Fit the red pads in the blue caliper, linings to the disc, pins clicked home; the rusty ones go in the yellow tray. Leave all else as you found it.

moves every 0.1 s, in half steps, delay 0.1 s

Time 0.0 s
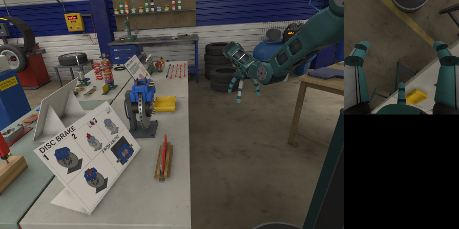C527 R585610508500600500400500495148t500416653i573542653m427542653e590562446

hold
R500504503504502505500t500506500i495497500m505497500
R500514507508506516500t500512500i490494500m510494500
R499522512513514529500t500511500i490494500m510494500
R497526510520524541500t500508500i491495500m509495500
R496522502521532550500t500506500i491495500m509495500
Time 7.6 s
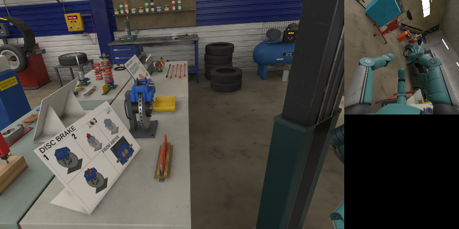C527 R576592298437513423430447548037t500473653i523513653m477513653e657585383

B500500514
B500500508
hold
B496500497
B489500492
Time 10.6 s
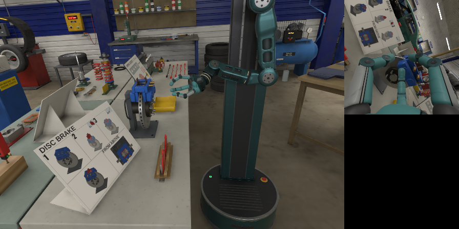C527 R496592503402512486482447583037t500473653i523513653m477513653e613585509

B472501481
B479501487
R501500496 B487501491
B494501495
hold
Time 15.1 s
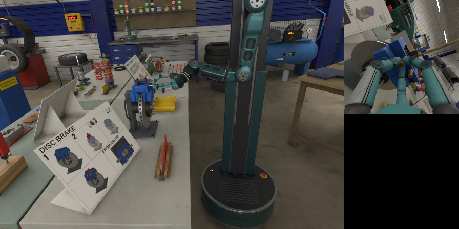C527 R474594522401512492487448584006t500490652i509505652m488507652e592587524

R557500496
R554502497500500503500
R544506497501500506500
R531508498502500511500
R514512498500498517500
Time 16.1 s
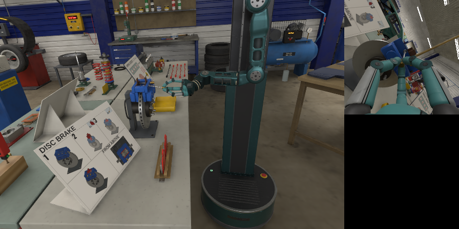C527 R485598521401488492500445583006t500490652i510506652m488507652e604586521

R500508500501500498500
R500508500
hold
R500500500500500500500i467481470m535479469
hold
hold
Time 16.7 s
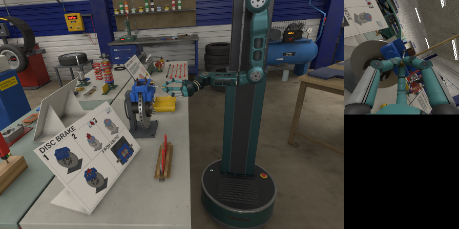C527 R485598521401488492500444583006t500490652i510505652m488507652e604586521

hold
R500500500
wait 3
Rt499527482i468483472m533480471
Rt500514493i483491489m518489489
Rt500499500i499500500m501500500
Ri501500500m499500500
Rt500499500i501500500m499501500
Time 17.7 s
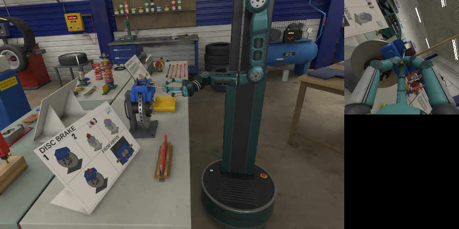C527 R485598521401488492500444583010t500488653i512507653m487508653e605586521

Rt500499499i501501499m499501499
Rt500497499i502501499m498501499
Rt500491499i506504499m493504499
Rt500492501i507504500m494503501
Rt500495501i505503501m497501501
Ri502501501
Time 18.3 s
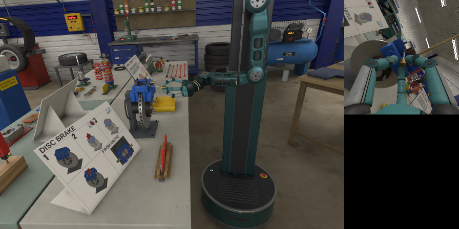C527 R485599521401488492500444583025t500480652i518510652m481511652e604586521

hold
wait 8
R502500501498500499500
R512500501
R523502499
R531504498
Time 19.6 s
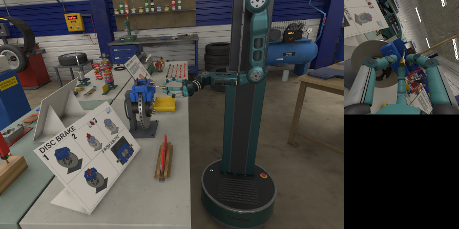C527 R486599521401489492500445583026t500479653i519511653m481511652e607586520

R538506498
R537508514507500493500
R525508540521500485500
R491506557529500477500
R448500561534500470500
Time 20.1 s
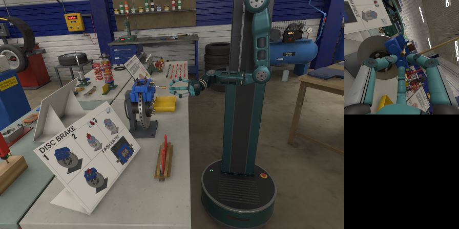C527 R495601527400497491495437578026t500479653i519511653m481511652e609586518

R423484548527494473500
R418462525508484481500
R437462506493478493500
R465474497486480499500
R487486498489486502500
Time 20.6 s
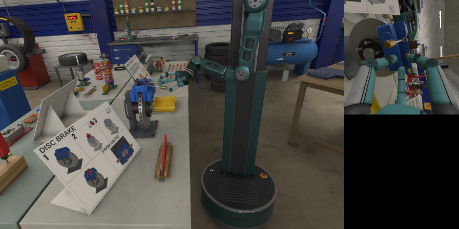C527 R477595534403514479476431568026t500479653i519511653m481511652e586586529

hold
hold
hold
hold
R483500500t500504500i497498500m503498500
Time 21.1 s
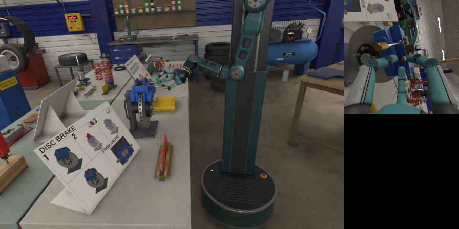C527 R476594534404512475473433570026t500479653i519511653m481511652e584585530

R467498501499502502500t500506500i495497500m504497500
R464498501m504497500
R472500502t500506500i495497500m505497500
R484502501t500506500i495497500m505497500
R494504501t500500499i495497500m501500500
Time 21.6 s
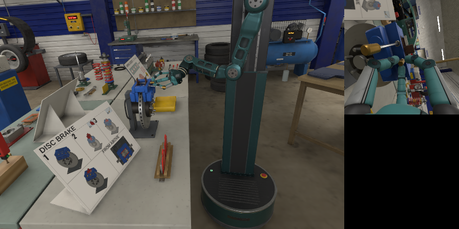C527 R469594534404512476474434570013t500486653i513508653m486508653e579584532

Rt500499499i495497499
Rt500508497i492496496m509495496
Rt500520490i481489486m522487486
Rt500525486i474485479m528483479
Rt500523487
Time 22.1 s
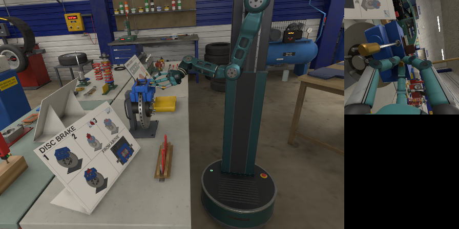C527 R469594534404511476474433570008t500488652i510506652m488507652e579584532

Rt500522487i475486481m527484480
R502500501
R509500501
R517500500
R531500498t500524485i472484477m530482477
R547500497t500527483i469482474m533480473
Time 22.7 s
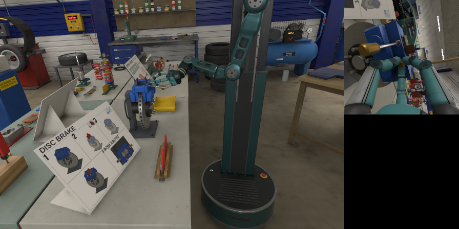C527 R469594534404512476475433570007t500489652i509505652m488507652e581585531

R555500495t500529480i467481469m536479468
R557498496
R557500496
R552502496499498502500i467481470
R547506497501498506500
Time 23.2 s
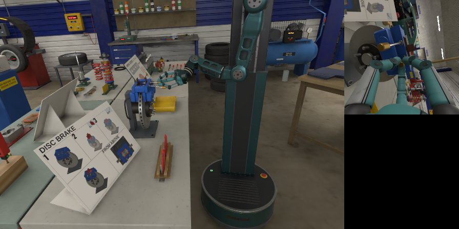C527 R480594534404512476475434570006t500489652i509505652m488507652e590586528

R534508497502498511500m535479469
R517514497502500518500t500524485i472484477m530482476
R502520497502500521500t500521488i475486482m526484481
R496522499501498523500i475486481m527483480
R497520500501498523500i475486481m527483480
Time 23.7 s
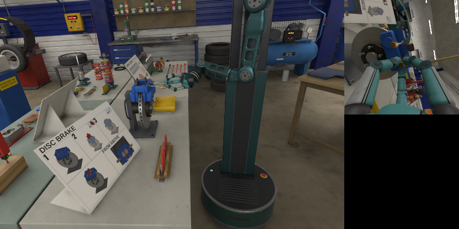C527 R486598533403498476484430569007t500489652i509505652m488507652e595587525

R500512500501500516500
Rt499524485i472485477m530482476
Rt499526483i469483473m533480473
Rt499529480i466481469m535479468
R498500499500500500500i466481469m535479468
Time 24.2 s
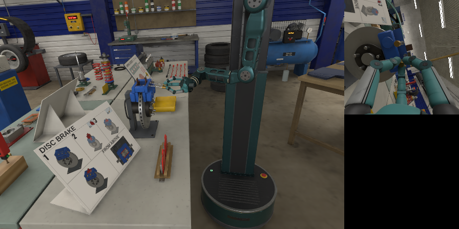C527 R486599533404489476491428569006t500490652i509505652m488507652e595587525

Rm535479469
Rt499528481i466482470m535479470
hold
R500500500500500500500t499528481m535479470
Rt499528481m535479470
Rt499528481i466482470m535479470
Rt499528481i466482469m535479470
Rt499527482i467483471m534480471
Rt500514493i482491489m518489489
Rt500499500i500500501m501500500
Ri501500500m499500500
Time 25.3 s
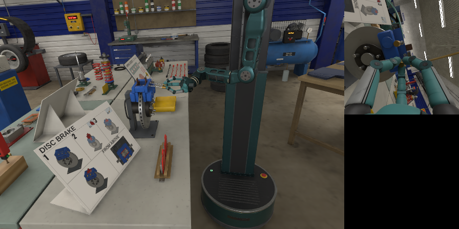C527 R486599533404489476491429569007t500489652i510506652m488507652e596587524

Rt500499499i501501499m499501499
Rt500499499i501501499m499501499
Rt500497499i502501499m498501499
Rt500490500i508505499m492504500
Ri509505500m493504501
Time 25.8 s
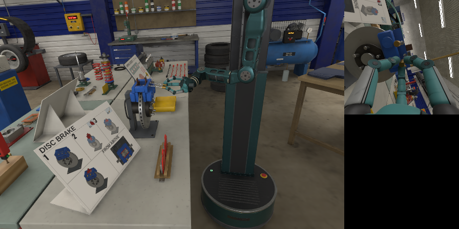C527 R486599533404488476491428569015t500485652i513508652m485509652e596587524

Rt500494501i506504501m497502501
Ri502501501
hold
hold
hold
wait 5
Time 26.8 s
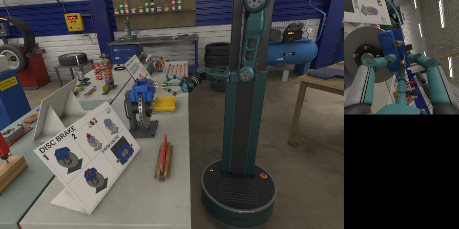C527 R486599533404488476491428569029t500477653i520511653m480511653e596587524

hold
R503500502500498497500
R512500501
R522502501501500498500
R531504498
R540506496
R535502496497504493500
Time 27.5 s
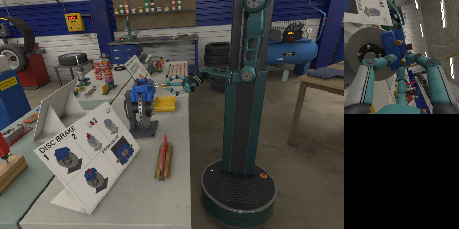C527 R491599533404490475490428569029t500477653i520511653m480511653e600587522

R522490496491508481500
R510476497488512469500
R508466496485514462500
R502458497483516458500
R496454499482518457500
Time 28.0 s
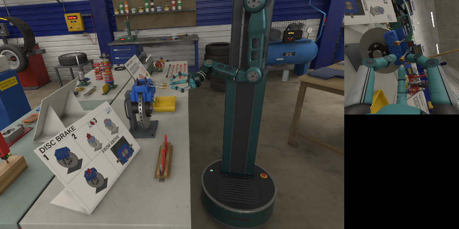C527 R496595533402512485480439577029t500477653i520511653m480511653e603586520

R482454502482522460500
R470458503482524460500
R456462503480524456500
R442466502478526455500
R430470501477532454500
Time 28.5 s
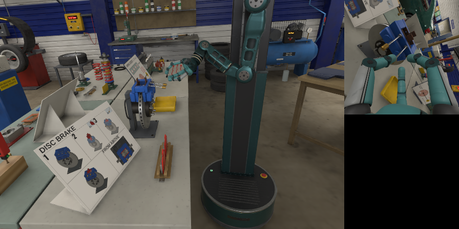C527 R489584533412548499478461590029t500477653i520511653m480511653e583585529

R421474500475536450500
R419476496475538450500
R420478494476542451500
R419478493475544452500
R420482492476546455500
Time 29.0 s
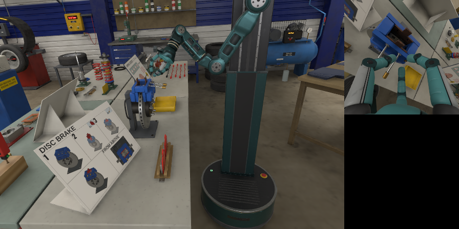C527 R468579533445583510501488599029t500477653i520511653m480511653e546569534

R423488491476548458500
R427494489476548458500
R434500492478546462500
R446508493480544466500
R464512496485536472500
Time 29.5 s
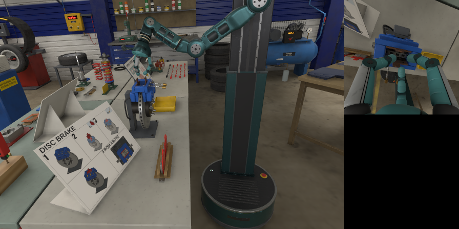C527 R450577530486599506541500591029t500477653i520511653m480511653e524543534

R481510499488524482500
R493506500494514491500
hold
R500500500499502502500
hold
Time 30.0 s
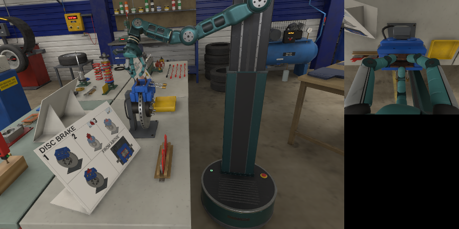C527 R446579529500600500555500583029t500477653i520511653m480511653e520535534

hold
R499502502t500501500i499500500
R499514502t500506500i495497500m504497500
R499526502
R499532502t500506500i495497500m505497500
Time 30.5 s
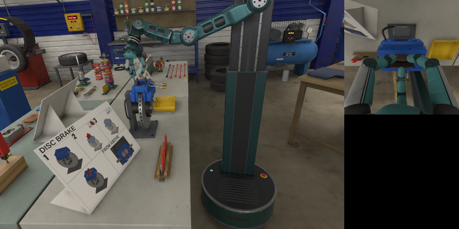C527 R446581529500600500556501583023t500480653i517510653m482510653e520536535

R497530500t500506500i495497500m505497500
R500524500t500506500i495497500m505497500
R501514498t500506500i495497500m505497500
R501506498t500506500i495497500m505497500
Rt500500499i495497499m501500499
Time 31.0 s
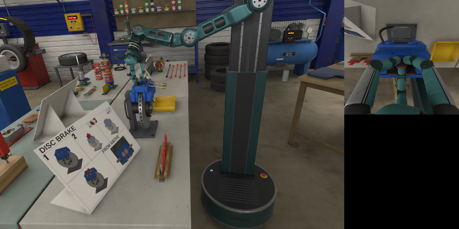C527 R446587529499600500556501583008t500489653i510506653m488507653e521537535

R500502500501500498500t500499499i494497499
Rt500508496i492495495m511494494
Rt500520490i479488484m525486484
Rt500528482i469482471m535480471
Rt500528480i467481468m537478467
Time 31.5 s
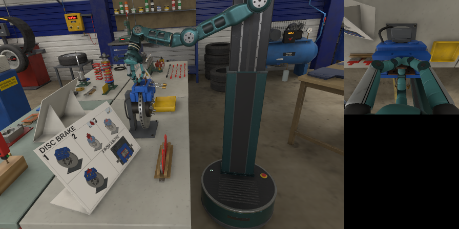C527 R446587529500600500556500583001t500493651i506503652m489506653e521537534

hold
hold
R500496500
R500480500
R500462500
R500444500
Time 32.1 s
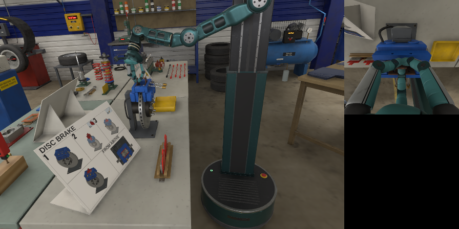C527 R446585529500600500556500583000t500494651i506503651m490506652e520536534

R502432501
R500420500
R500420503502496501500
R498434516517478507500
R498456533532460513500
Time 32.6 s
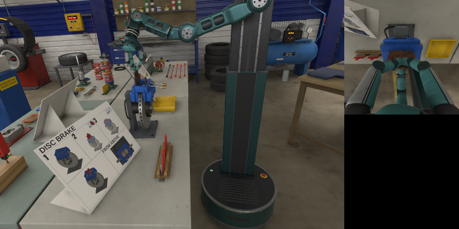C527 R446567530499600502553499585000t500494651i505503651m489506652e518529535

R500472552538450515500
R498482568541448515500
R496500581541446515500
R497520586542444513500
R500544589542444510500
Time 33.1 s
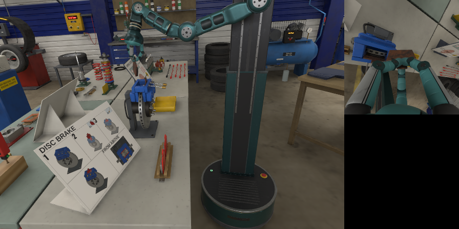C527 R444563548476592532511470595000t500494651i505503651m489506652e520533537

R505562590539442508500
R514572587538440505500
R522574585538440502500
R530574581537440500500
R537570578537440497500
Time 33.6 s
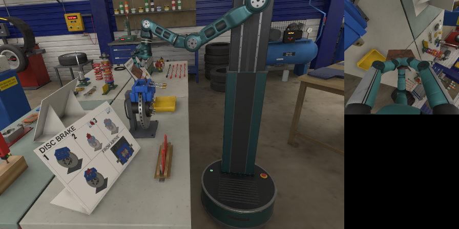C527 R446580572450576541466439572000t500494651i505503651m489506652e530549544

R544570576538440495500
R548568574539440494500
R549566572539440494500
R550566571539440494500
R553566570540442492500
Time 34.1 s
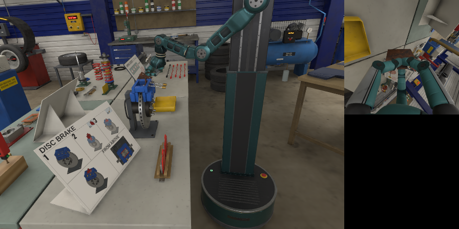C527 R458599593433566533436425520000t500494651i505503651m489506652e545563550

R554564569540442492500
R554562566542442493500
R553560563542444493500
R551560559542444493500
R549558555543444492500
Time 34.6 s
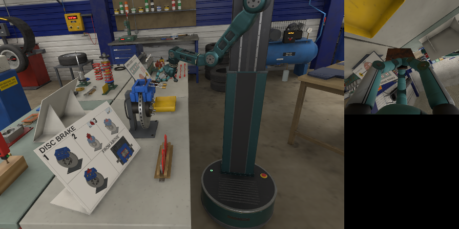C527 R472617611424562517437435457000t500494651i505503651m489506653e559571554

R543554546540448492500
R535548537537452492500
R521536522531464495500
R511522513521476498500
R504510505510488500500
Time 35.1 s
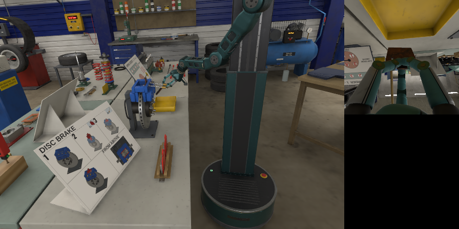C527 R481630621424564505461460417000t500494651i506503651m489506653e564572558

hold
hold
hold
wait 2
R500496497
hold
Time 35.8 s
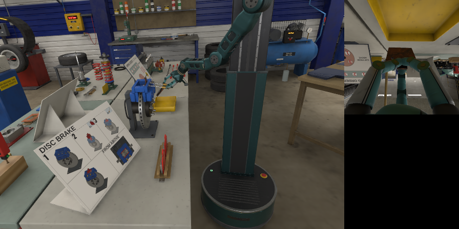C527 R481631621424565504464462415000t500494651i506503651m489506653e564571558

R501498498
hold
hold
hold
R500508500e500510500
R500524500e500526500
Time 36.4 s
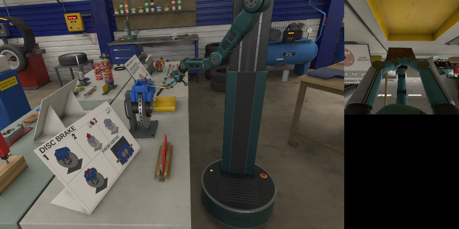C527 R481632621424564504464462415000t500494651i506503651m489506653e564572558

R501540498e500540500
R500548500e500542500
R502548501e499542502
R502542501e500542500
R500538500e501542498
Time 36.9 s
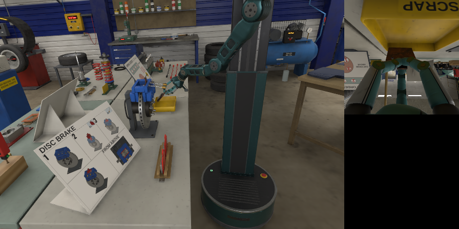C527 R481644621424565504464462415000t500494651i506503651m489506653e563583558

R501534498e501544498
R501522498e505544496
hold
hold
hold
